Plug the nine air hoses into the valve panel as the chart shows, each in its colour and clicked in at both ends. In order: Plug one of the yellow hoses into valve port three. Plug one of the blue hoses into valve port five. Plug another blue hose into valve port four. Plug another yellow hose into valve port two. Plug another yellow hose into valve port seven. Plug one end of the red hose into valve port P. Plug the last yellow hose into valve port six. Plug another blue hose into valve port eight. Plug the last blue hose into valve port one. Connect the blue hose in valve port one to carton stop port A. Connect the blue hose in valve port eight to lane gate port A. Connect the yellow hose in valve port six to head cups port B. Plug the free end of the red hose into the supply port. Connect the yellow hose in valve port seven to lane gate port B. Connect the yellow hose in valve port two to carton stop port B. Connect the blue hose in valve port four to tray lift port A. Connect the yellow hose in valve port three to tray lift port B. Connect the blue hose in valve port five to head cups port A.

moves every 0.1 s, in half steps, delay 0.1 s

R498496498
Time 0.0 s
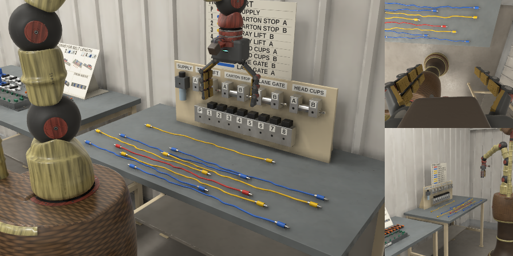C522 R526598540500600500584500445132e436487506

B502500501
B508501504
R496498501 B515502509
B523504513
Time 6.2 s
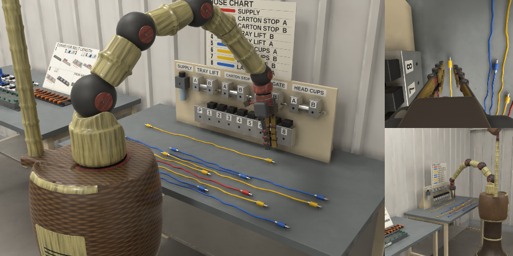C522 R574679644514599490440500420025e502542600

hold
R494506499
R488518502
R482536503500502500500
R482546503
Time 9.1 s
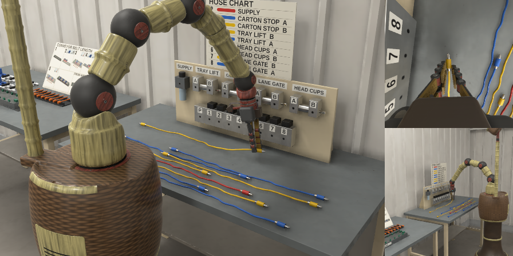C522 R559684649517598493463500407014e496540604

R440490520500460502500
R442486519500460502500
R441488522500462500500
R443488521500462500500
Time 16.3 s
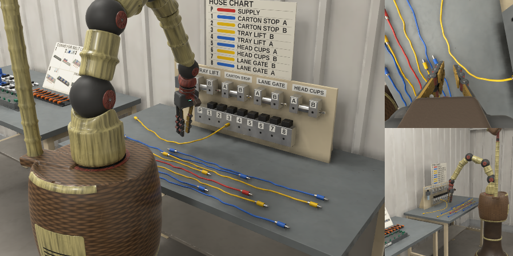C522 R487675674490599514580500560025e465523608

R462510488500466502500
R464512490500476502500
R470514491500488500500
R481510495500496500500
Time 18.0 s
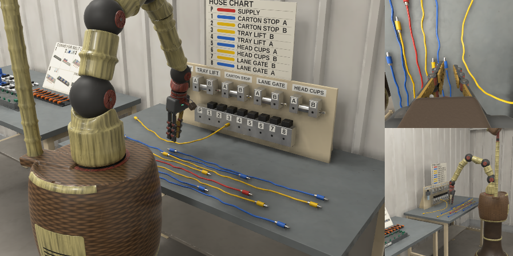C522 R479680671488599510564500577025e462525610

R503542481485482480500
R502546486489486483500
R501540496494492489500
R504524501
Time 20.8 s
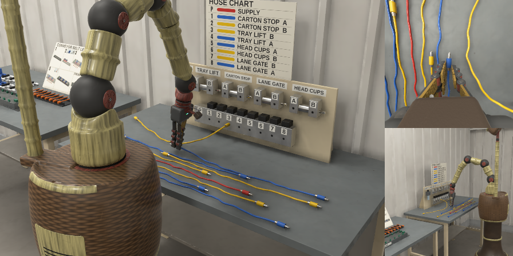C522 R483686668486598510559500581014e467530612

R544458481500540500500
R553476479498542500500
R557482479500542500500
R559486476500542500500
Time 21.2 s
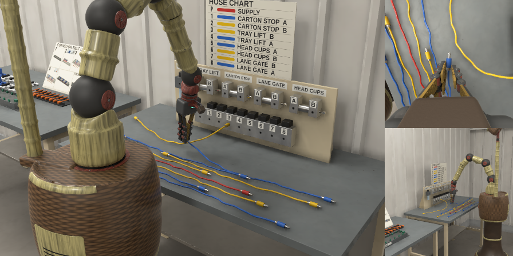C522 R492679665489598514579500562014e468524606

R557486477500540500500
R557486477500540500500
R557488477500542498500
R557488479500542498500
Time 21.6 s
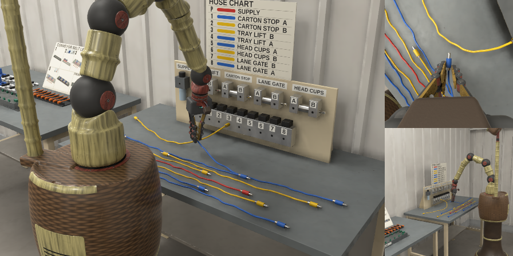C522 R503677661493598517593500537014e473522602

R557488479500542498500
R556486481500540500500
R556486481500540500500
R558486485500542500500
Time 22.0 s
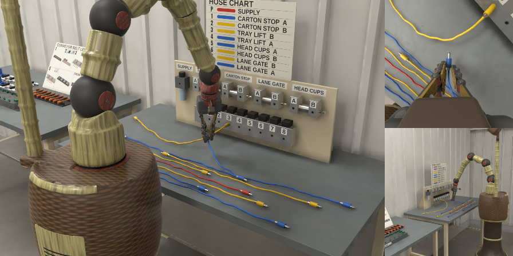C522 R515675657498598518600500509014e477521598

R559488487500542498500
R560486493500542498500
R558486497500540498500
R558488505500540498500
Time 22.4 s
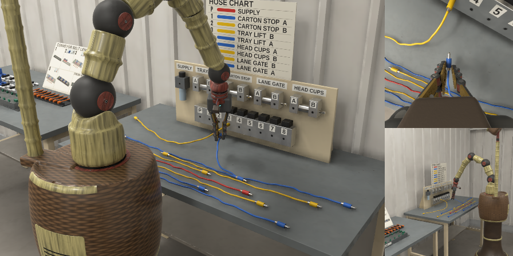C522 R527673655503598518598500480014e481521596

R557488513500542498500
R552492524500542500500
R547498531500542500500
R545510541500536498500
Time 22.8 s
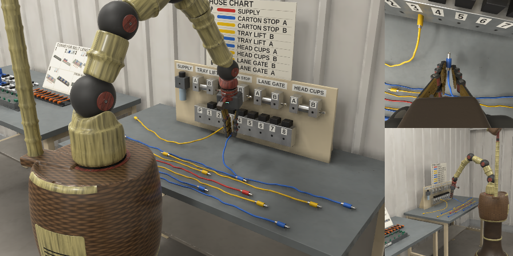C522 R539672659508598516588501453014e485523598

R547520553500526498500
R545520554502516498500
R535512543
R520500525
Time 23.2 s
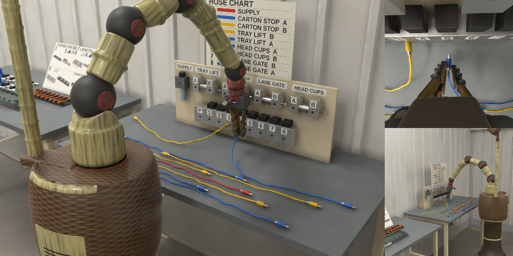C522 R548676669511598514579500439014e490532605

R506494509
hold
hold
R498498498
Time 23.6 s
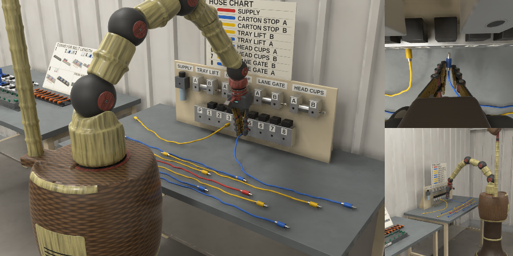C522 R550676671511598515579500439014e491534606

hold
hold
R496496501
R494496501
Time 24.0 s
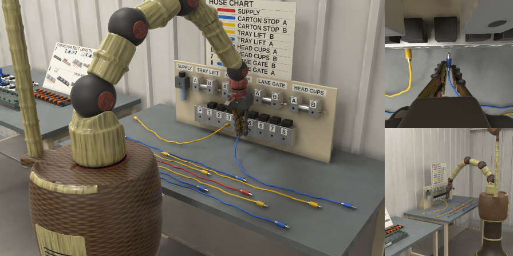C522 R550676671511598515579500439014e491534606

hold
hold
hold
R503496506
R506496513
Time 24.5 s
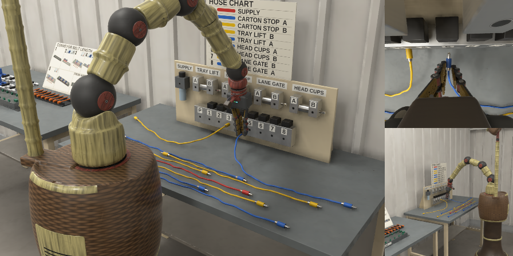C522 R550676672511598515579500439014e491534606

R509496517502500500500
R508496515
R510496513
R510494513
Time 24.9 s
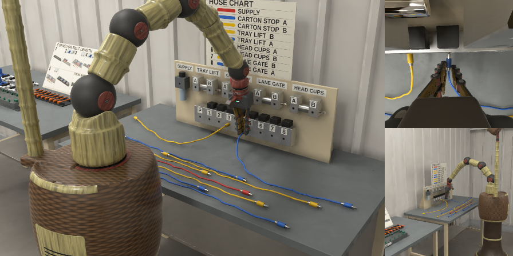C522 R552676675511598515579501439014e492536607

R512492514
R513492518
R513492518
R513492520
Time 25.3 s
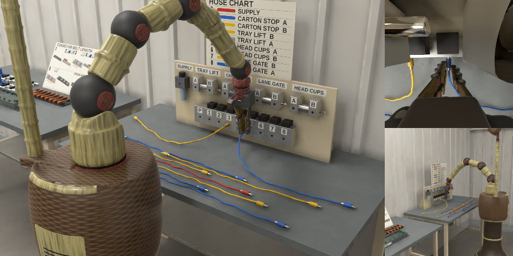C522 R553676676510598514579501439014e493538609

R513492518
hold
R501492504
R496494499
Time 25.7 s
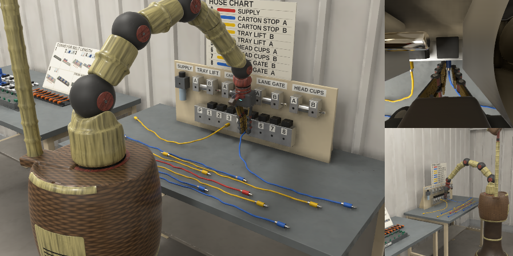C522 R554676677510599513579501439013e493540610

R495494497
R495494497
hold
hold
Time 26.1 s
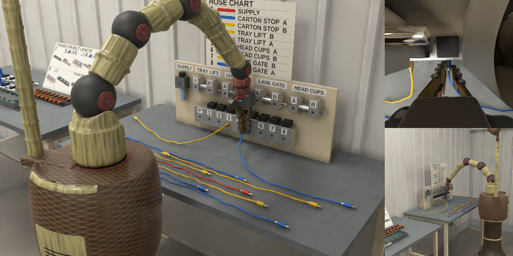C522 R554676677511598515579500439013e493538609

R495494497500500500511
hold
hold
hold
hold
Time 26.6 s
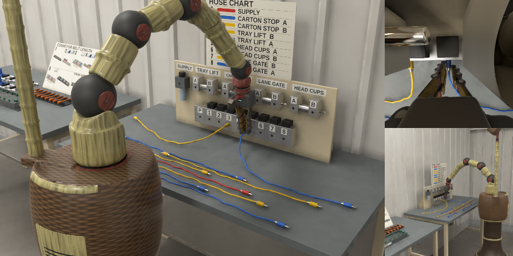C522 R554676677511598515579500439014e493538609

hold
hold
hold
R493488495
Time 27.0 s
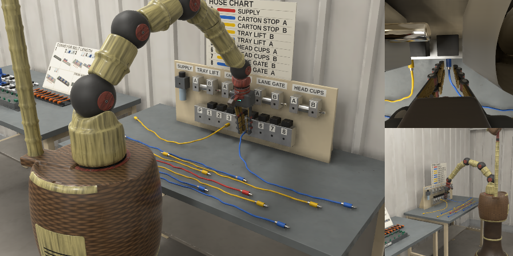C522 R554676677511598515579501439025e493538609

R485474482
R472462464500504498500
R463462443500510500500
R461474435500520500500
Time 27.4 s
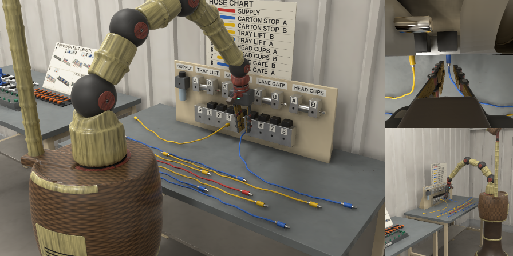C522 R552673674512598515579500438025e490533606

R472488442500530500500
R484498450498538500500
R491502455498540502500
R493502455498540500500
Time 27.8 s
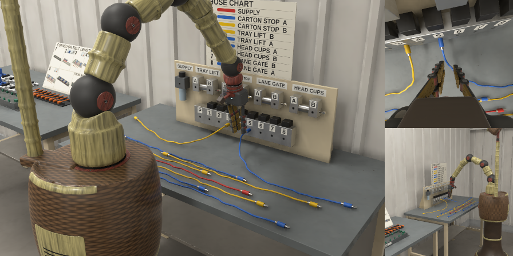C522 R546670662514598513566500425025e486526601

R492502451500540500500
R492500451500538500500
R494502450498538500500
R497502454498538500500
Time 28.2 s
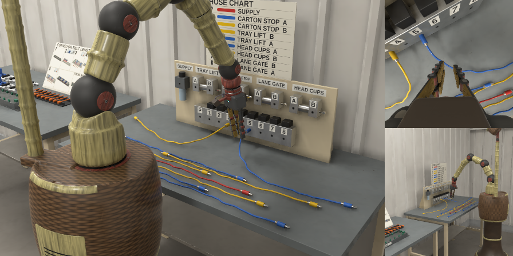C522 R545671653517598509543501409025e485523598

R496506452498540500500
R496504452500540500500
R496502452500540500500
R496502452500538500500
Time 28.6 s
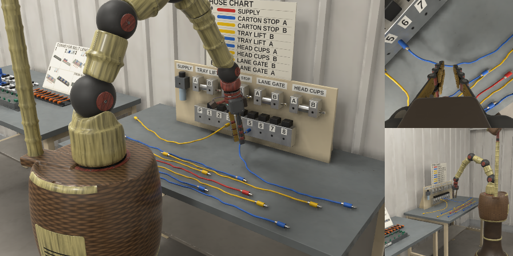C522 R545672644518598503517500401025e485522595

R496504452498538500500
R496504452498538500500
R496504452500540500500
R496504452500540500500
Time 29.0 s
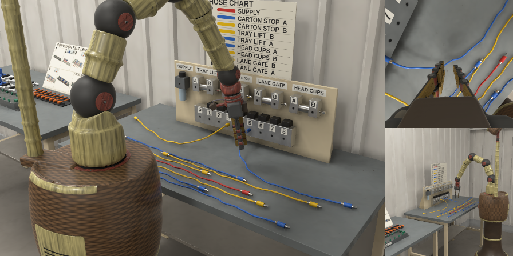C522 R545674634518598498490500401025e485522592

R496504452500538500500
R498504452500538500500
R499504454500540500500
R497506454498538500500
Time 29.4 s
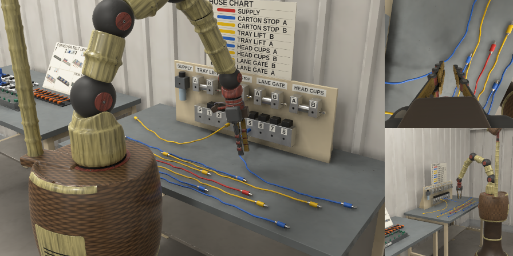C522 R545675625516598494463501407025e486522589

R497508456498534500500
R498510460500526500500
R497514466500516500500
R496512474
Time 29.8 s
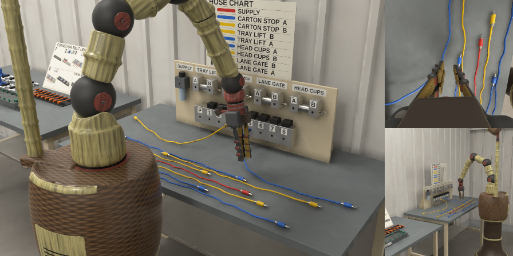C522 R545677616514599490442500418025e488523586

R496506486
R497498496
hold
hold
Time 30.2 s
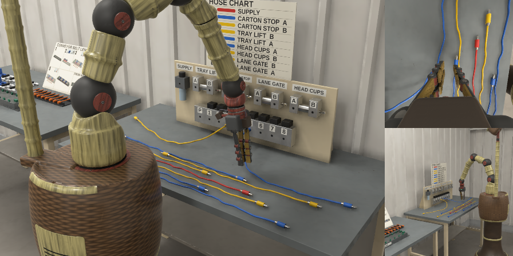C522 R545680613514599489440500420025e489524586

hold
R493506491505504503500
R483518484507508509500
R476534477513512516500
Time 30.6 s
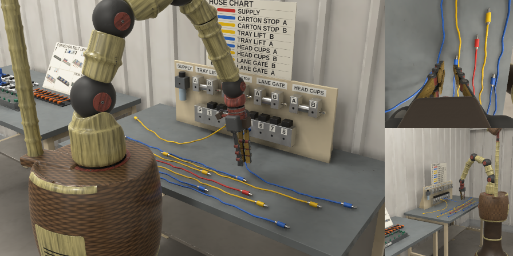C522 R544681612512599491439500421025e489524585

R478540479515512520500
R485544484515510516500
R495540495509506509500
R506524511
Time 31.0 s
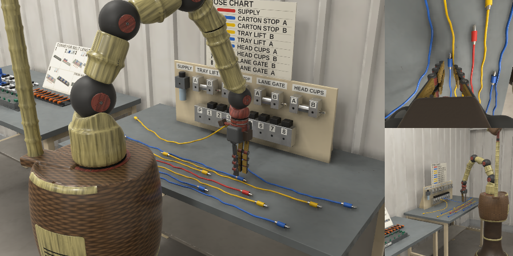C522 R541689609501600499433500426025e496528583

R516508524
R514500522495500495500
R503504508490500489500
R494504501488500486500
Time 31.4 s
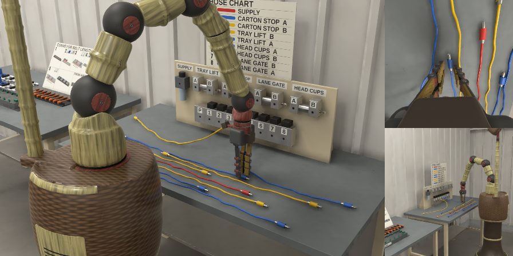C522 R543692612501600498433499426025e499532585

R494502501487500484500
R494502501490500485500
R494502501492500489500
R496500499495500495500
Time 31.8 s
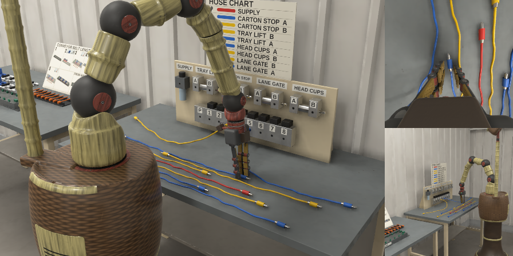C522 R543693613511599490433500426024e495533589

hold
R498502498
hold
hold
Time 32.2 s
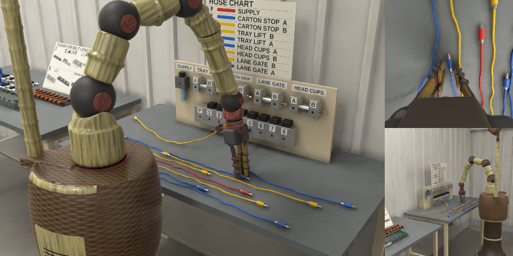C522 R543693613513599489433500426024e494533590

hold
R495502497498500500475
hold
hold
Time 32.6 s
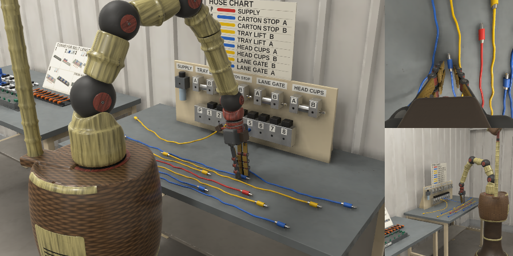C522 R543693613513599489433500426024e494533590

R495502497500500500500
hold
hold
hold
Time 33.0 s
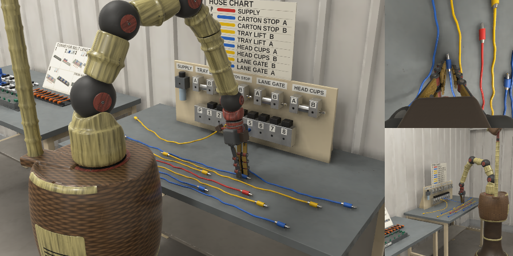C522 R543693613513599489433501426014e494533590

hold
hold
hold
R493490497
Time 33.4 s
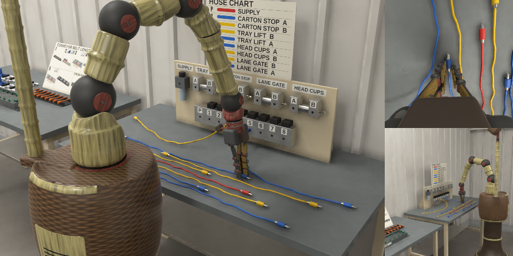C522 R543693613513599489433501426013e494533590

R492470501
R491448509500492500500
R489436520500476500500
R485444531500464500500
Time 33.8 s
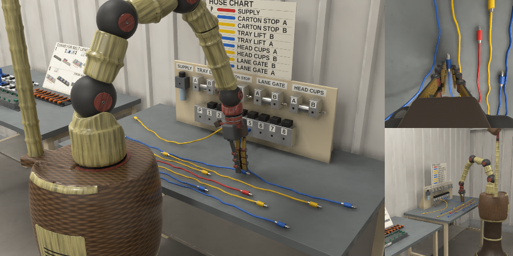C522 R542687614513599489435500424013e492530589

R480460542498460500500
R475476548498460500500
R478482552500458500500
R476484554502458500500
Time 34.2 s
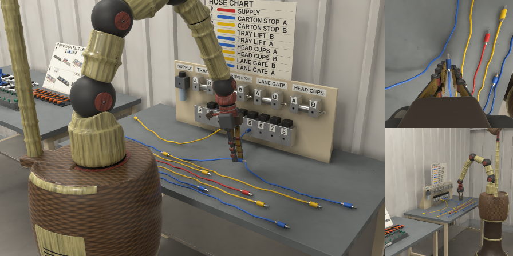C522 R538680623516598492459499409013e486524590

R476484550502460500500
R474484551500460500500
R476484552500458500500
R476486554500458502500
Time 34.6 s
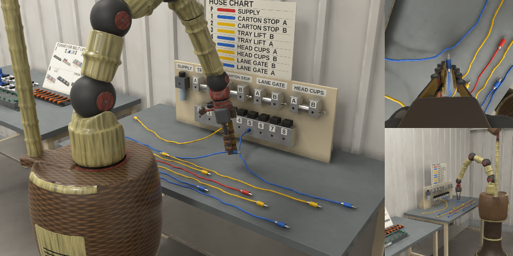C522 R534678634518598497487500401013e482522594

R476486552500458502500
R478484552502460500500
R480484554502460500500
R482484553502460500500
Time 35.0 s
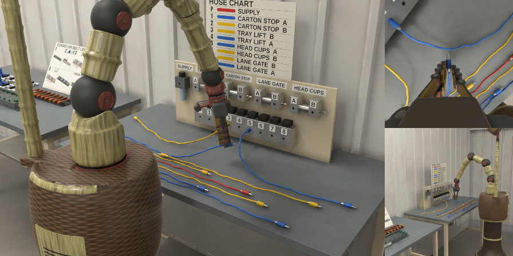C522 R529675645518598502515500401013e479521597

R486484555500458500500
R490486554500458500500
R495486556500458500500
R501486557502460500500
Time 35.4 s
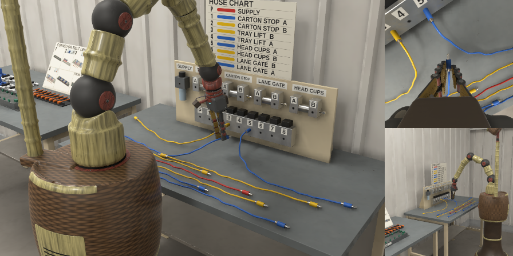C522 R527673656517598507543499410013e477521601

R511484555502460500500
R516490552500458502500
R524496551500458502500
R530510550502462500500
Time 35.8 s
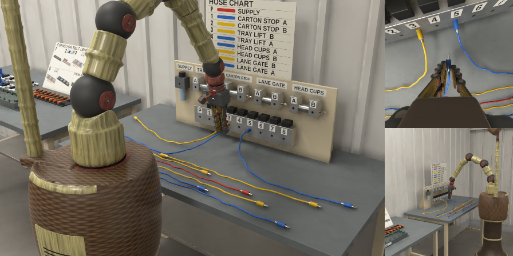C522 R529671667513598511567499426013e478523604

R539522555502472500500
R541526552502482500500
R535516543
R522504527
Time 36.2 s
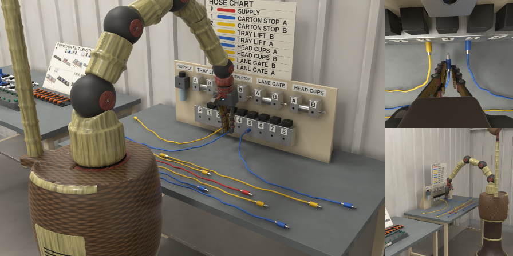C522 R537676678510599514579500439013e484531610

R507496509502500498500
hold
hold
R498496500
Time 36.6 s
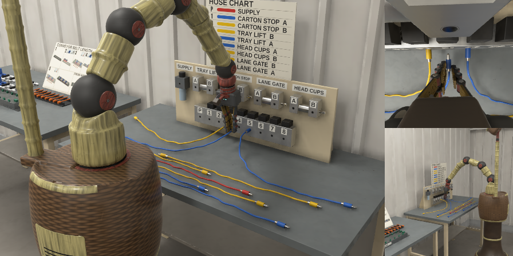C522 R539676680511598515579500439013e485534611

hold
R503496506
R507496509502500498500
R510496513
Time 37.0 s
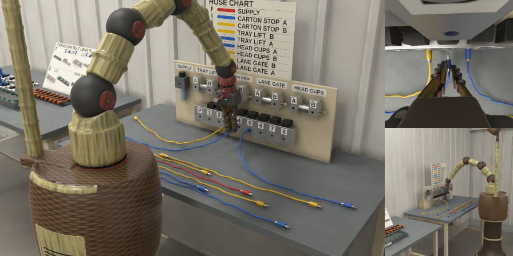C522 R540676681511598515579500439013e485534612

R510496513
R510494513
R510494513
R513492516
